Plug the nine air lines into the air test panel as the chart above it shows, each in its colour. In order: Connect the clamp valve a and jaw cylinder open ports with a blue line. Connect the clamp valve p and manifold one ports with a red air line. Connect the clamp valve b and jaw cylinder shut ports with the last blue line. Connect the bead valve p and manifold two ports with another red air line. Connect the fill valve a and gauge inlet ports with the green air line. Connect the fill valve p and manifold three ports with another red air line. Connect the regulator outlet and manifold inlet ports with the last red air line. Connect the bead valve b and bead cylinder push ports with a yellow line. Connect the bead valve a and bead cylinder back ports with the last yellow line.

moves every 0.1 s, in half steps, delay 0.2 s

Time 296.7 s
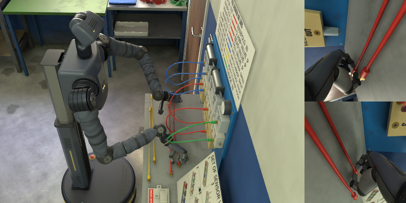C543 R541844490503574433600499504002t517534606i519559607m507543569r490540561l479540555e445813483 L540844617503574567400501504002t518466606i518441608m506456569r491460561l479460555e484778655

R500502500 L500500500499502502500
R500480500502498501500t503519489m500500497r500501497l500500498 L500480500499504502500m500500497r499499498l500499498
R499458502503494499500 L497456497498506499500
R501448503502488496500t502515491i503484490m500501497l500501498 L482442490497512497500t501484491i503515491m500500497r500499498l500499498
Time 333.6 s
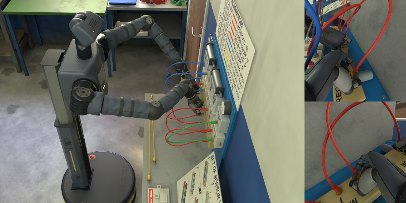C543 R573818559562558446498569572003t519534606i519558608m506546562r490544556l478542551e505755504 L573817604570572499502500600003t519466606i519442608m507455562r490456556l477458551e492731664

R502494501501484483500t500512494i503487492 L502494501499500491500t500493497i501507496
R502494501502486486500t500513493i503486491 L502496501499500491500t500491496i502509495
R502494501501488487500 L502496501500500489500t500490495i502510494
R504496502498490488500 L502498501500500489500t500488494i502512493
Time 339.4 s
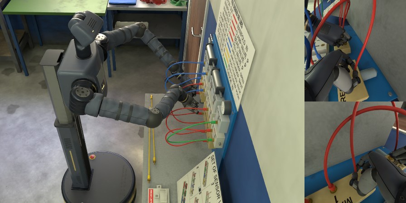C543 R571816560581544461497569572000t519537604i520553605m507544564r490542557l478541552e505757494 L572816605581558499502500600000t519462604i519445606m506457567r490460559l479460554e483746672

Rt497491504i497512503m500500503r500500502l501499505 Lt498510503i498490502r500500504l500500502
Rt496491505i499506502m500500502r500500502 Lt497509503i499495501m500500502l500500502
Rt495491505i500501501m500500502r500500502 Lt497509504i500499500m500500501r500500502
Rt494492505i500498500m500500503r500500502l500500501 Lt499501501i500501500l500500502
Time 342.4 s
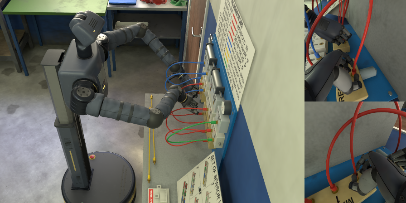C543 R570816560581543460498570572005t518532606i518561608m506544575r490541566l479539560e505756493 L574817605581558499501500600010t518471606i517435608m506457574r491459566l478460560e483746671

Rt500502500
Rt500502500
Rt500503500
Rt500500499i500498499m500500499
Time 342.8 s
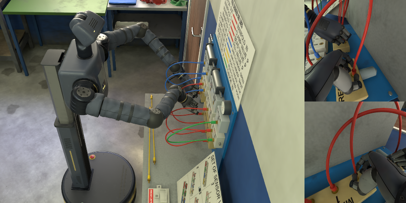C543 R570817560581543460498570572001t518535607i518557608m506544575r490541566l479539560e505756493 L574817605581558499501500600010t518471606i517435608m506457574r491459566l478460560e483746671

Rt500504497i501493497m500500497r500500498l500501498
R504500500t500500499i500498499m500500499r500499500l501500500
R510498498t501505498i501496498m500500499r500500499l500500498
R515496496t500507497i501495497m500500497r500500497l501500497
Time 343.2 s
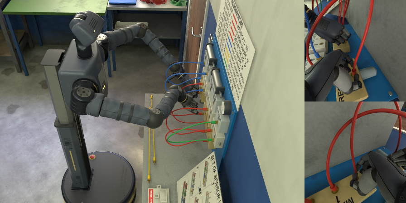C543 R571817560581544460498570572000t518536606i519554607m507544572r490541564l479539559e505756493 L574817605581558499501500600010t518471606i517435608m506457574r491459566l478460560e483746671

R520496493t500506498i501495498l501500497
R525496493m500500497l501501497
R527496492m500500497r500500497l500501498
R527496492m500500497l500500498
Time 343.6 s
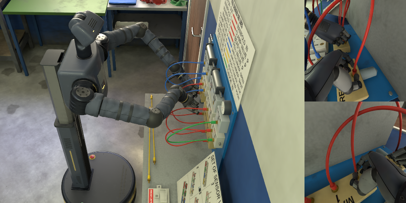C543 R572816559581544461497570572000t519537604i519554606m507544570r490540562l479539556e505756493 L574816605581558499501500600010t518471606i517435608m506457574r491459566l478460560e483746671

Rm500500497r500500497l500500498
R527496492t500506499i501494499m500500497r500501497l500501498
Rm500500497l500501498
R523498492t500507498i501494498m500500497
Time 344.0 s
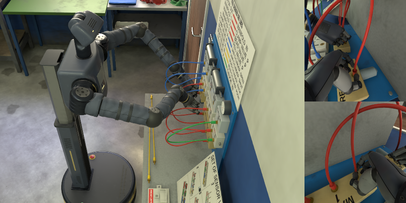C543 R573816559581544461497569572000t519538604i520554605m507544566r491541559l479540553e505756494 L574816605581558499501500600010t518471606i517435608m506457574r491459566l478460560e483746671

R516500494i500493498m500501498r499501498l500501499
R512500497t499505499i500495499m500501500r499501500
Rt499500501i499501501m500500504r499500503l500500502
Rt499494502i499508502m500499506r500499504l501498506
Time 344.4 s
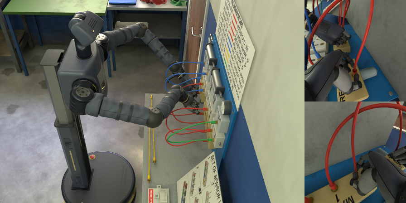C543 R572816559581544461497570572000t519538604i519554605m507545563r490542557l478541552e505756493 L574817605581558499501500600010t518471606i517435608m506457574r491459566l478460560e483746671

Rt499492503i498510502m500498508r500498508l500498504 L502502501
Rt498491504i498511503m499499507
Rt498491504i498510503m500500502l500500502
Rt496491504i499504501m500500502r500500502
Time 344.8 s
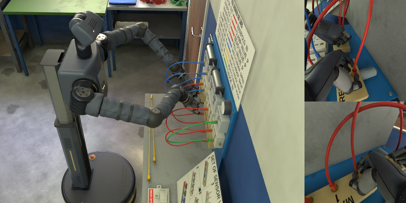C543 R573816559581544461498570572003t520534604i518563607m507543572r490540564l478539556e505756494 L574817605581558499501500600010t518471606i517435608m506457574r491459566l478460560e483746671

Ri500499500m500501502
Rt499500500l500500502
Rt501503499
hold
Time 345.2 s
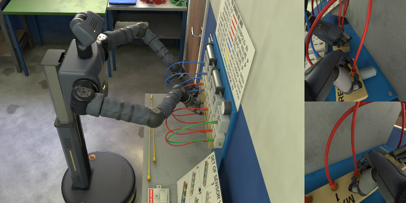C543 R575816559581543460498570572014t516526607i517566608m506544574r490540566l478540558e505756494 L575817605581559499501500600010t518471606i517435608m506457574r491459566l478460560e483746671

Rl501500501
hold
R488492503501504498500 L489492500500496500500
R468476513506510496500 L468480504497488501500
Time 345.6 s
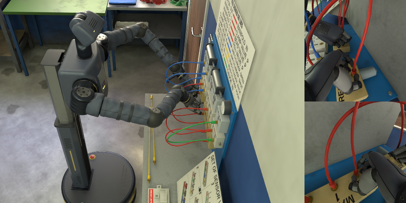C543 R574816559581543460498570572010t517529606i517565608m506544574r490540566l479539560e505756494 L574817605581558499501500600010t518471606i517435608m506457574r491459566l478460560e483746671

R458450506509518493500 L460480526497482503500
R461422483511524494500 L471492557497476503500
R473406462511526494500 L486508577499474502500
R484402447511526494500e502454451 L498522586499474502500
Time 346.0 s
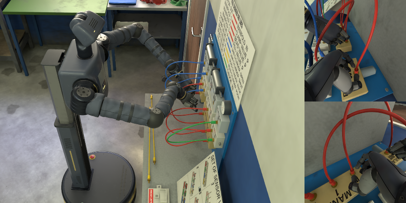C543 R567806559578543454509565576010t517529606i517565608m506544574r490540566l479539560e505753490 L568814611580560508489502599010t518471606i517435608m506457574r491459566l478460560e474751678

R485404444512526492500e499456452 L500526585497474503500
R480406441512528492500e495460450 L495528583497472503500
R465420439512530492500e492472453 L483528571497468503500
R450438439515532491500e489478454 L468526554497466503500
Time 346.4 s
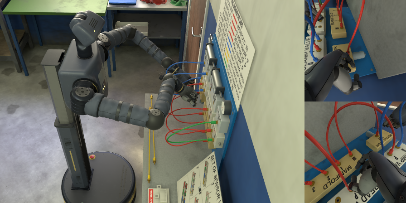C543 R563786547570544444527557578010t517529606i517565608m506544574r490540566l479539560e505745479 L567819630575562522470503595010t518471606i517435608m506457574r491459566l478460560e464756682

R438464443517536490500 L455524533498464504500
R428488445516536489500 L445522511498464504500
R419510450515536491500 L436520492497464503500
R413526454515536491500 L429520478497464503500
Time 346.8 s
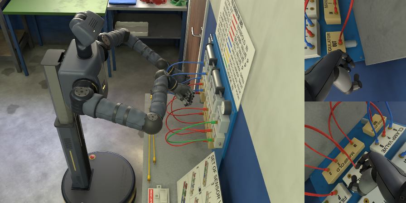C543 R549777534559547434549545575010t517529606i517565608m506544574r490540566l479539560e502743470 L558825638566565539446504584010t518471606i517435608m506457574r491459566l478460560e453765683

R412540458517536492500 L428518471497462503500
R413550458517536492500 L427516468497462503500
R421558457515536491500 L429516472498464504500
R429566458515536491500e490522489 L432516475498464504500
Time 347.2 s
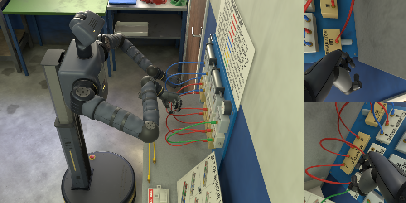C543 R531785525544552427569532565010t517529606i517565608m506544574r490540566l479539560e499752465 L542829634552568553426505567010t518471606i517435608m506457574r491459566l478460560e447774681

R438574458515536491500e502480490 L435514479498464504500
R448580458515536491500e507472499 L438514482496464505500
R457586458517536492500e502492496 L444514484496464505500
R464592458517534490500e492522494 L448512489498464506500
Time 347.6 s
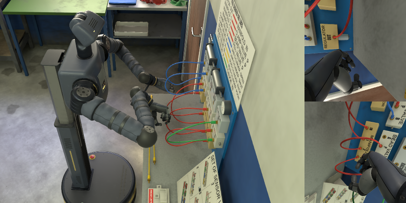C543 R517800515529558424586519548010t517529606i517565608m506544574r490540566l479539560e498752463 L527832630535570562411505544010t518471606i517435608m506457574r491459566l478460560e444783676

R471594455517534490500e480542485 L449510487498464506500
R477592453517534492500e469554476 L447510486498464506500
R484586452517534492500e465550470 L444510483498466506500
R491576450517534490500 L443508482498466504500
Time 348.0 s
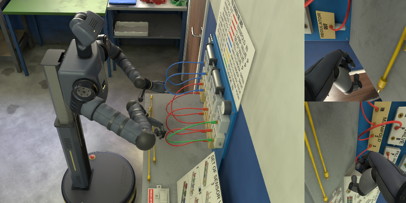C543 R510820506515566426596508526010t517529606i517565608m506544574r490540566l479539560e494760460 L515834628515573567402503519010t518471606i517435608m506457574r491459566l478460560e442792669

R498562454515528491500 L449506482498470504500
R501546463511520494500 L461504485498476504500
R501528478508512497500 L476502490499486502500
R501510492503506499500
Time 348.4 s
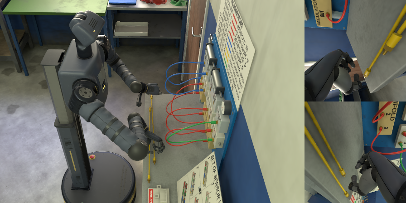C543 R508834497504573432600501507010t517529606i517565608m506544574r490540566l479539560e487767454 L504835624499574567400501497010t518471606i517435608m506457574r491459566l478460560e439799661

L498500499
hold
hold
R498500499
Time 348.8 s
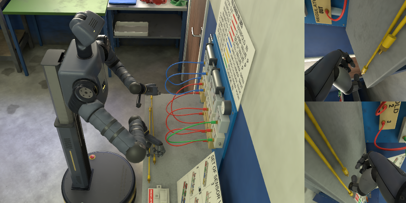C543 R509835496502574433600500504010t517529606i517565608m506544574r490540566l479539560e486767453 L503835624497574567400500495010t518471606i517435608m506457574r491459566l478460560e439800660

hold
L497498501
L497496501
hold
